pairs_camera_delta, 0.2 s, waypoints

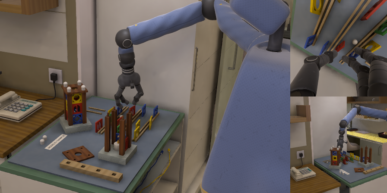R -70 28 2048, 7 82 56, -98 16 -12, 30, tips 0 -14 177, 15 56 178, -15 21 178. Base. Camera 930, 4 -92 -39

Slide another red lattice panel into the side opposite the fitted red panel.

position x=+1 y=+5 z=-5 grip=+1 thumb thumb_x=+0 thumb_y=+0 thumb_z=+0 index index_x=+0 index_y=+1 index_z=+0 middle middle_x=+0 middle_y=+0 middle_z=+0 | base forward=+0 left=+0 turn_left=+0.0
